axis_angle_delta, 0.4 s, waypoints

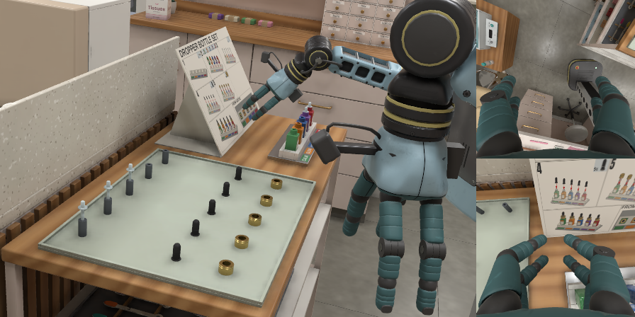R 382 -572 1001, 59 -26 -77, -40 -91 0, 23, tips 19 -20 131, 19 20 131, -19 20 131, -19 -20 131. L 357 403 1162, 0 0 -100, 0 -100 0, 112, tips 19 66 131, 19 -66 131, -19 -66 131, -19 66 131. Base. Camera 564 903 1459, -10 -92 -38, -99 6 10

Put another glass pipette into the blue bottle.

right position: 11.6 11.7 -0.1; rotation: 0.01 -0.01 1.00 7.6; gripper: 2.3; thumb: 0.0 0.0 0.0; index: 0.0 0.0 0.0; middle: 0.0 -0.1 0.0; ring: 0.0 0.1 0.0
left position: 0.0 0.0 0.0; rotation: -0.57 0.82 0.04 0.1
base: 0.0 0.0 0.0
